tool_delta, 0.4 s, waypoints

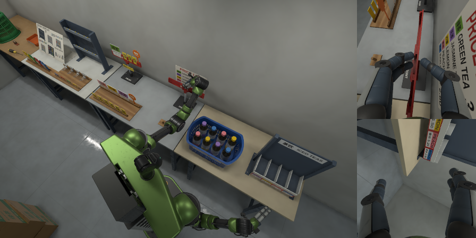R 518 1334 88, 83 39 40, 16 -85 50, 126, tips 0 -75 146, 12 74 147, -12 74 147. L 47 1170 1038, -65 69 32, 48 5 87, 13, tips 0 17 145, 12 -14 146, -12 -14 146. Base. Camera 1442, -1 86 52, 100 1 0

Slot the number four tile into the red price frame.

R500500500i500500500m500500500 L574461508500500500525t500512501i500486500m500486500 B500499500
